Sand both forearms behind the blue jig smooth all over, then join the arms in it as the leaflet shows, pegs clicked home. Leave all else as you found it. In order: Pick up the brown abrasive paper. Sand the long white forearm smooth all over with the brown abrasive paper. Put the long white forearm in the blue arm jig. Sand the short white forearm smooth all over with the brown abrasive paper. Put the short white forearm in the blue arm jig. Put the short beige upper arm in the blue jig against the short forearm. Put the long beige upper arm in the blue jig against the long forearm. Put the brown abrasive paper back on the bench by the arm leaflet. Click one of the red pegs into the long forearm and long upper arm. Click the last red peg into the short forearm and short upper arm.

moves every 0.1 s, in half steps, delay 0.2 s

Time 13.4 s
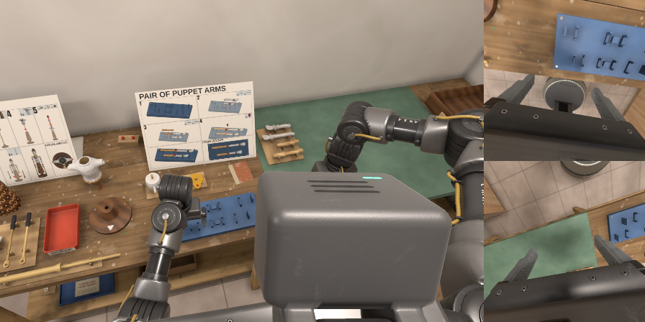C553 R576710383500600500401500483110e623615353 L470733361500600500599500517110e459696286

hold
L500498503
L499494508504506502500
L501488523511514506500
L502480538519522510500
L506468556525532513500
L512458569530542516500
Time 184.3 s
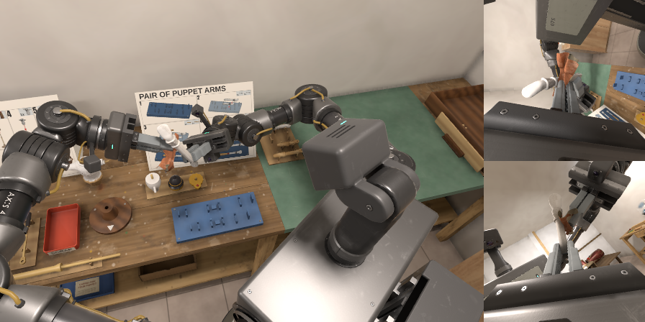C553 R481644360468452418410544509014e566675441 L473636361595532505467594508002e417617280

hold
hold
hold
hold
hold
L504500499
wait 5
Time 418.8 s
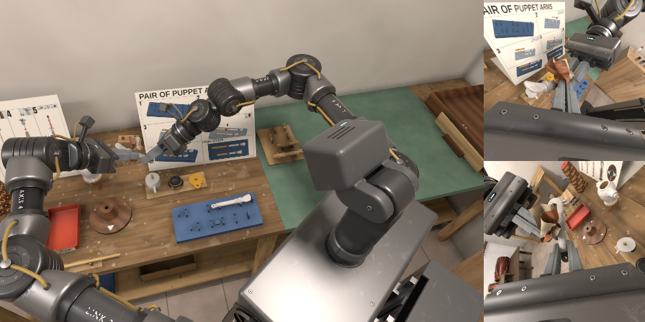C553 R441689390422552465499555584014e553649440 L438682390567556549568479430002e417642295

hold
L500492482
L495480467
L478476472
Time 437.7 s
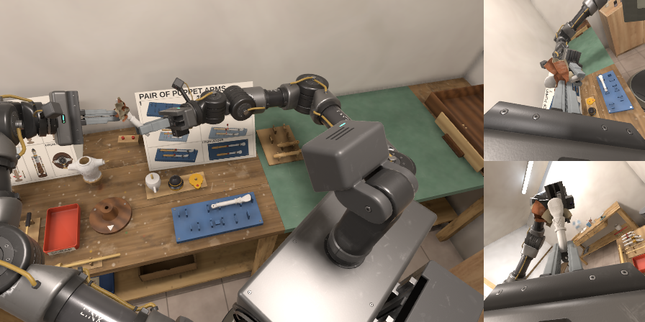C553 R448648383422482440442558557014e563666443 L439637384581535547507574433002e420622292

hold
hold
L498502504
L495506507
L504498499
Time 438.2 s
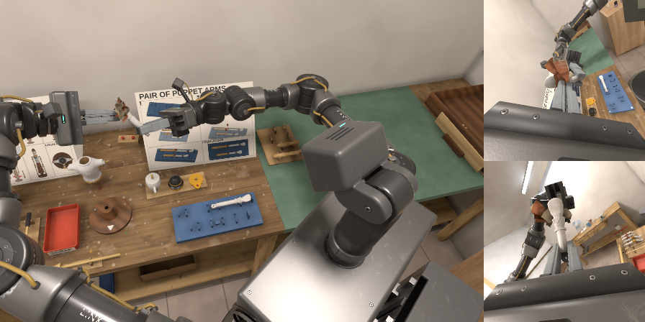C553 R448648383422482440442558557014e563666443 L439637384581535547507574433002e420622292

L516486488
L509492495
L489510512
L492510509
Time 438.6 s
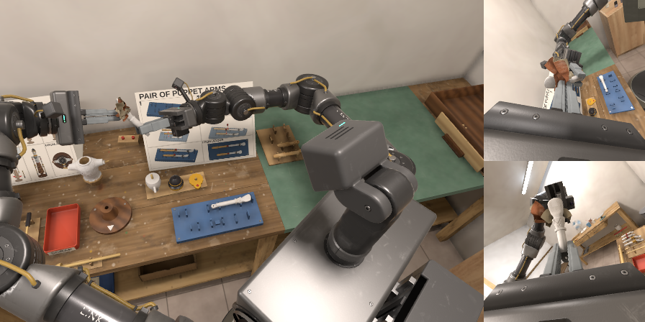C553 R448648383422482440442558557014e563666443 L440636384581535547507574433002e420622291

L512492495
L509492495
L490508506
L494506505
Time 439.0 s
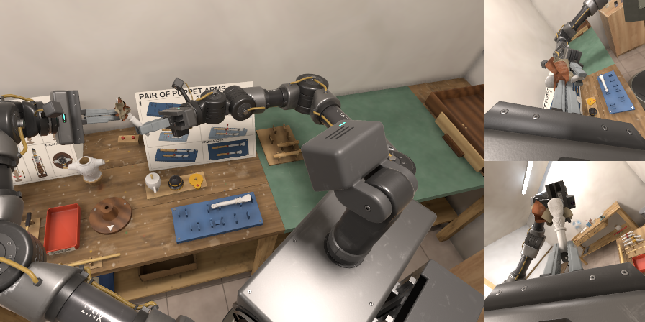C553 R448648383422481440442558557014e563667443 L440637385581535547507574433002e420622291

L513490494
L510492496
L491510508
L492508507
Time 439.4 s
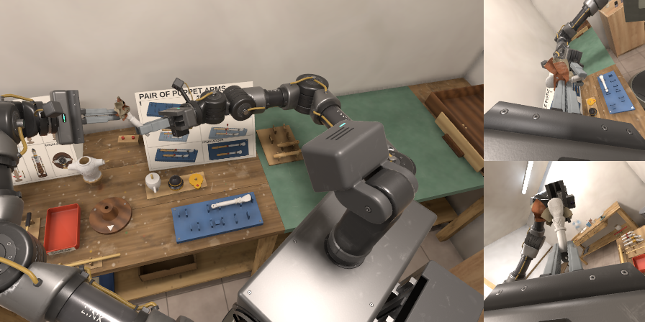C553 R448648383422481440442558557014e563667443 L440636385581535547507574433002e420622291

L512490492
L510492496
L494510508
L495508507
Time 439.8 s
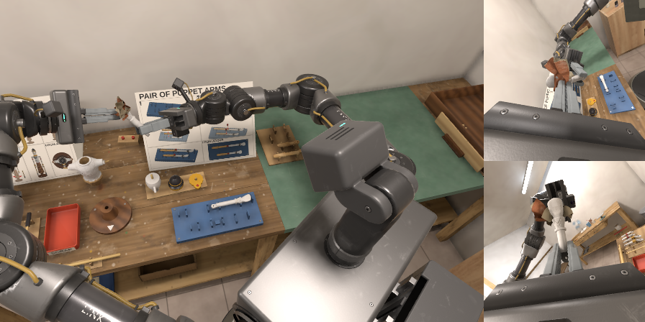C553 R448648383423482439441558557014e563667443 L439636385581535547507574433002e420622291

L513492494
L509494495498500501500
L492510509
L495508507
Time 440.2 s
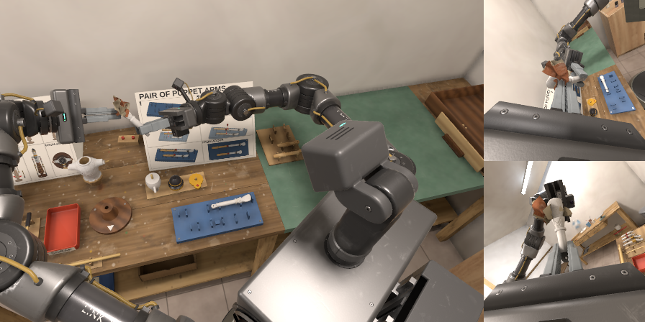C553 R448648383423481439441557557014e563667443 L440636385581535548507574433002e420622291

L512492495
L509496495
L494510508
L495508507
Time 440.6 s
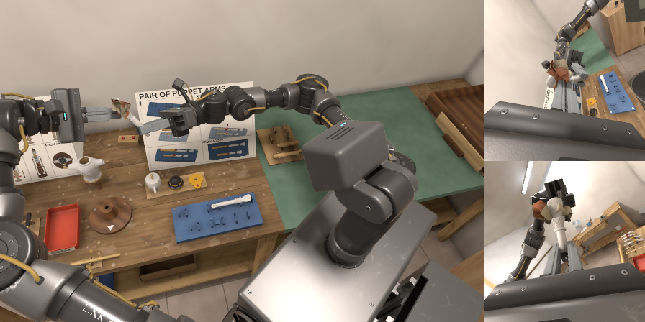C553 R448648383423481439441557557014e563667443 L440636385581535547507574433002e420622292

L513492497
L510494496
L494510508
L495508507
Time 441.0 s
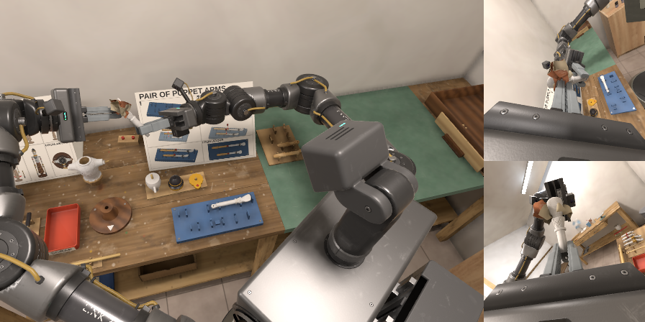C553 R448648383423481439441557557014e563667443 L440636386581535547507574433002e420622292

L512494495
L510496496
L495510510
L497508508
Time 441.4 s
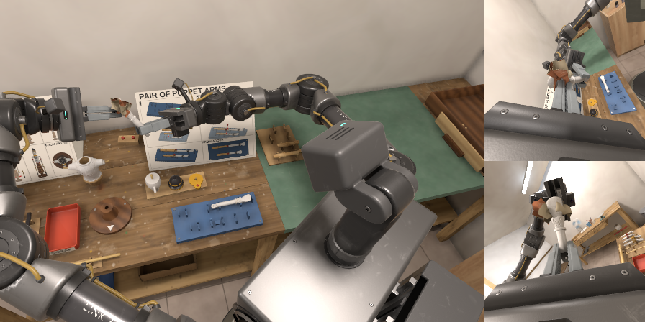C553 R448648383423481439441557557014e563667443 L440636386581535547507574433002e421621293

L514492495
L510496496
L491512508
L489514512
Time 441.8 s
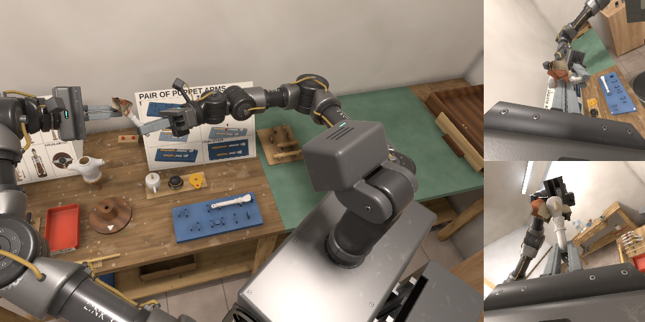C553 R448648383423481439441557557014e563667443 L441635386581535547507574433002e421621293

L502504506
L509496498
hold
hold
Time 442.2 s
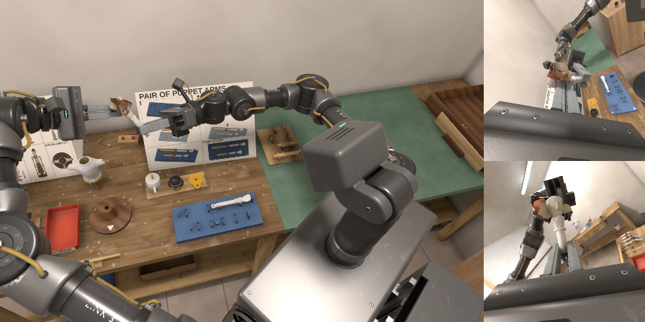C553 R448648383422481440442557557014e563667443 L440637388581535547507574433002e421621295

hold
hold
hold
hold
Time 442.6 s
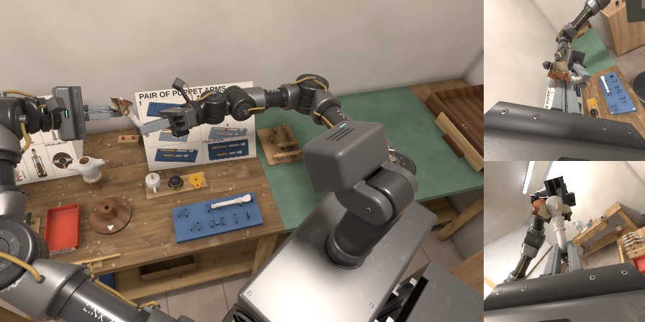C553 R448648382423481439441557557014e563667443 L440636387581535547507574433002e421621294

hold
hold
R495502507
R494504511
